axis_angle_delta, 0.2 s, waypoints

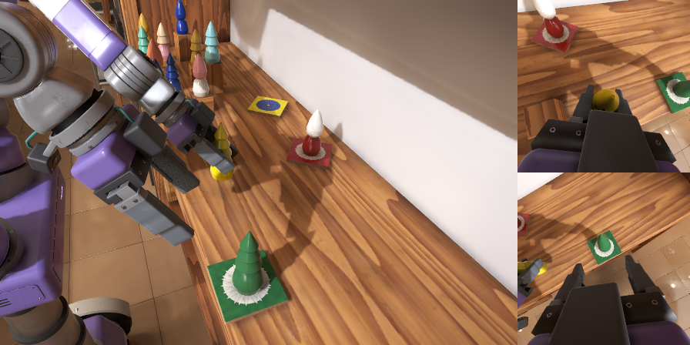R 377 -359 179, 54 -19 -82, -33 -94 0, 77. L 504 -159 80, 62 -34 -71, -48 -88 0, 37. Camera 337 -653 460, 34 71 -62, 92 -40 5

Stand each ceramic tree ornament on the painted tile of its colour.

right position: 0.1 0.0 0.0; rotation: -0.33 0.94 -0.04 0.1
left position: 4.0 1.8 0.8; rotation: -0.01 0.01 1.00 3.3; gripper: 0.0
